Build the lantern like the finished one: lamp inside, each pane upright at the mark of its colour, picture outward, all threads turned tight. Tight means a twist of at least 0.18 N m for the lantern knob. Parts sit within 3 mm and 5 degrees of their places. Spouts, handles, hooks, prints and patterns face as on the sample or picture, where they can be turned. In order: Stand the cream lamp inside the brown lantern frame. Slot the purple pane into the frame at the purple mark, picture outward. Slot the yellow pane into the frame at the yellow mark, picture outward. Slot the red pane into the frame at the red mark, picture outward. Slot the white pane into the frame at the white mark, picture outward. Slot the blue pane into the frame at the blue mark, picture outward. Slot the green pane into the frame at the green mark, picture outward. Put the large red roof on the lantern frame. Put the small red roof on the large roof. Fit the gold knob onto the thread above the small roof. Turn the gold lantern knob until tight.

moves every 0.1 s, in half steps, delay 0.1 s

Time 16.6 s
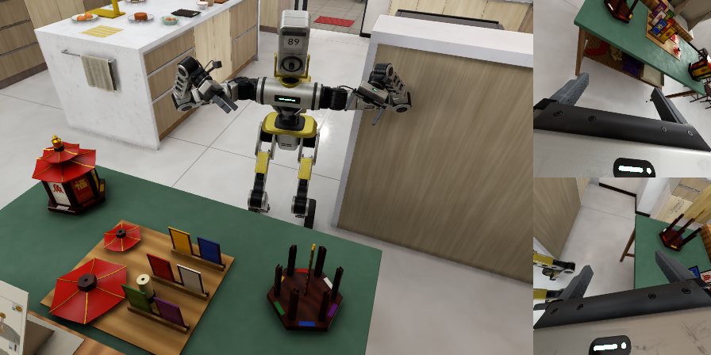C539 R471655539574557464487460409110e412678603 L592667555455559433411468532110e658684626

hold
R500498500 L500498500
R500490500e500490500 L500490500e500490500
R500478500e500478500 L500478500e500478500
R500468500e500466500 L500468500e500466502
R500460500e500460500 L500460500e500462498
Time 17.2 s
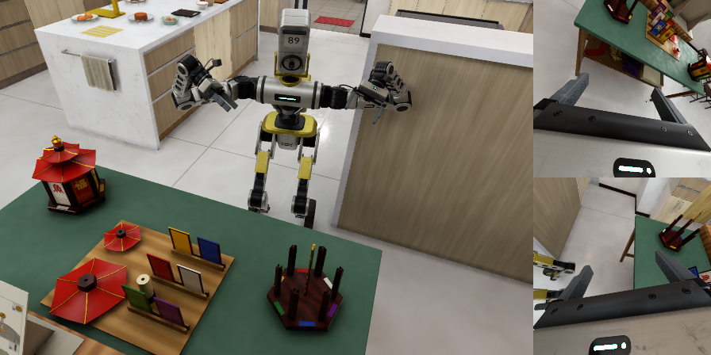C539 R471652539574557464486460409110e412676603 L592665555455559433411468532110e658682625

R500450500e502454498 L500452500e499456492
R500446500e503450496 L500446500e501452492
R500452500e502454498 L500452500e500454496
R500458500e500458500 L500458500e500458500
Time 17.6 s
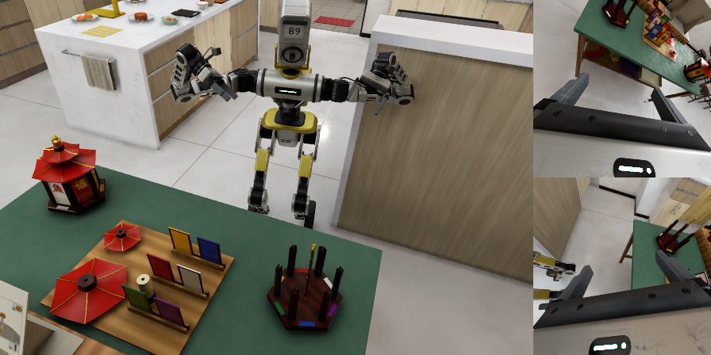C539 R471640539574557464487460409110e413663602 L592653555455559433411468532110e658670624

R500460500e498460502 L500460500e500458502
R500458500e500458502 L500458500e498458502
R500464500e500464500 L500464500e500464500
R500470500e500470500 L500468500e500468500
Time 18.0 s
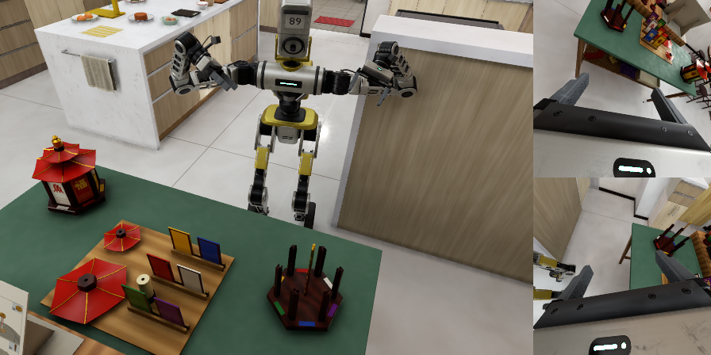C539 R472633539574557464487460409110e413657602 L592645555455559433411468532110e658663624

R500468500e500468500 L500466500e500466500
R500468500e500468500 L500468500e500468502
R500470500e500468500 L500470500e500470502
R500472500e498470500 L500472500e500470502
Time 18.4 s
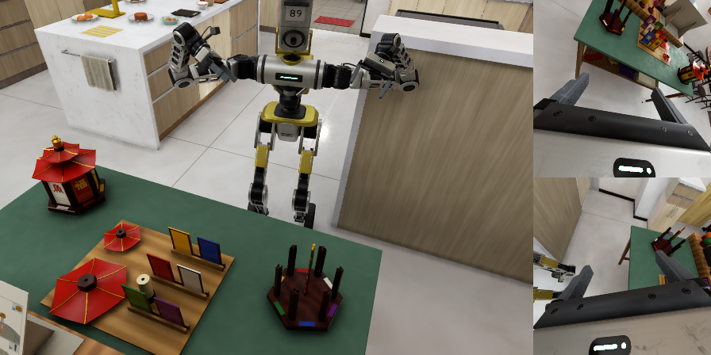C539 R471625539574557464487460410110e413650602 L592638555455559433411468532110e658656624

R500462500e500462500 L500462500e500462498
R500460500e500460500 L500460500e500460500
R500460500e500462500 L500462500e500462498
R500462500e500462500 L500462500e500462500
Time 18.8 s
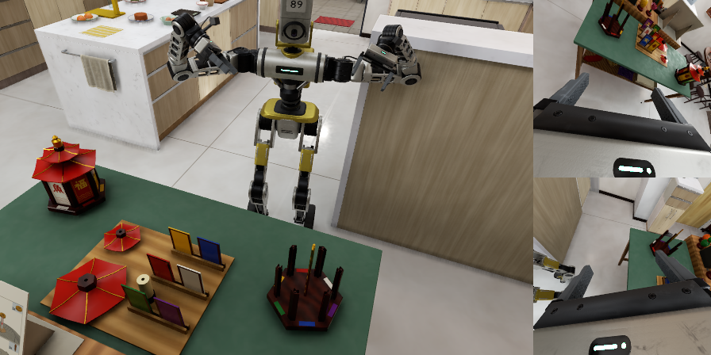C539 R472618539574557464487460410110e413642602 L592630555455559433411468532110e658648624

R500460500e500460500 L500460500e500460500
R500460500e500460500 L500462500e500460502
R500462500e500462500 L500462500e500460502
R500464500e500464500 L500464500e500462502
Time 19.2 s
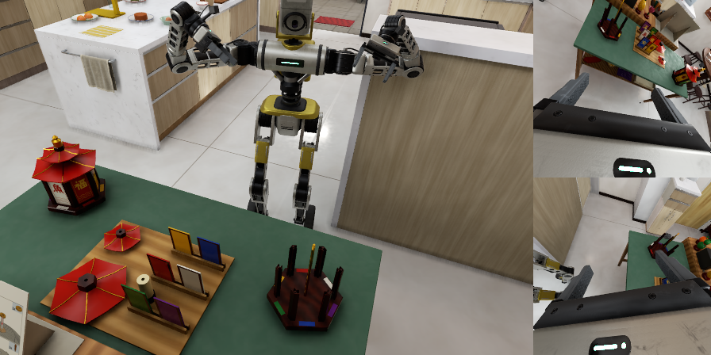C539 R472609539574557464487460409110e413633602 L592622555455559433411468532110e658640624

R500466500e498466500 L500466500e500466502
R500472500e497468504 L500472500e499466510
R500482500e497478504 L500482500e499474512
Re498490502
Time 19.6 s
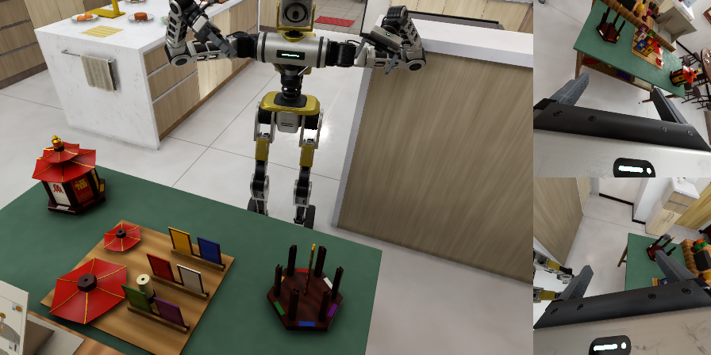C539 R472602539574557464487460409110e412626602 L592615555455559433411468532110e658632625

L500498500
hold
hold
hold
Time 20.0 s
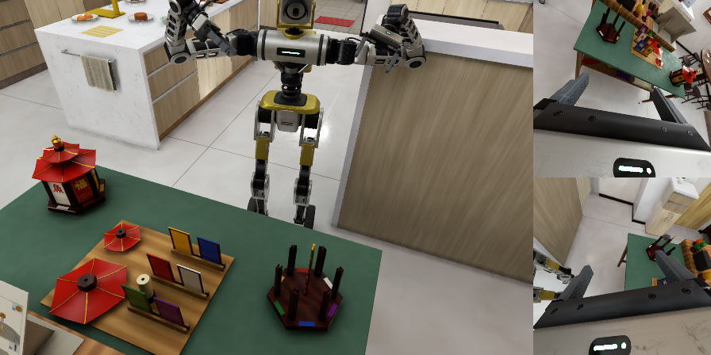C539 R471601539574557464487460409110e412625603 L592614555455559433411468532110e658631626

B503500498
B511500494
B523500488
B536499481
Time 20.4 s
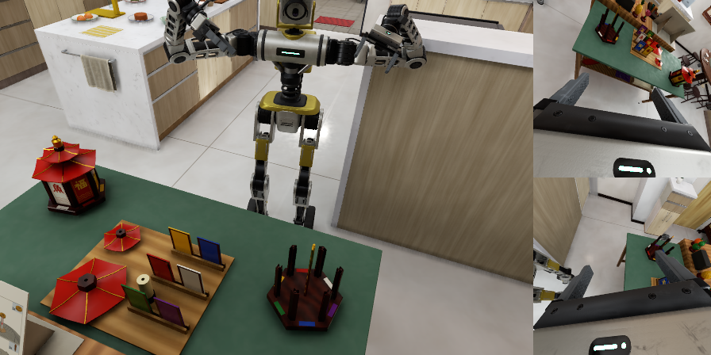C539 R470601538573557463485459410110e411625602 L591614552454559433411468533110e657631623

B546499476
R496502497 B554499472
L498500498 B560498468
B564498466
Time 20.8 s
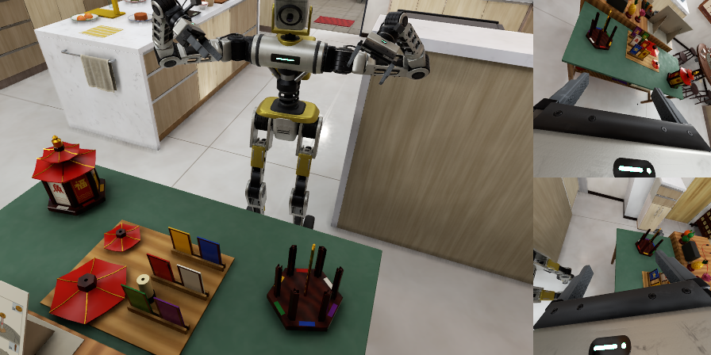C539 R457601522570557457479459411110e405625592 L579614528449559437414468540110e651631596

B565498465
B563498466
L500500500 B559498469
B552499472
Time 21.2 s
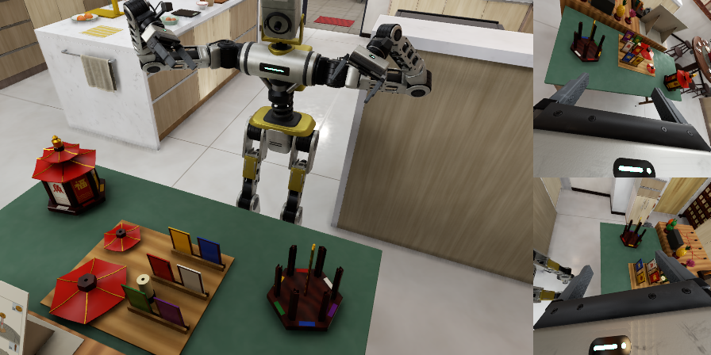C539 R438601503566557450470460414110e393625578 L559614496443559443418468548110e639631557

B544499476
B534499482
R502498504 L502498504 B522499488
B510500495
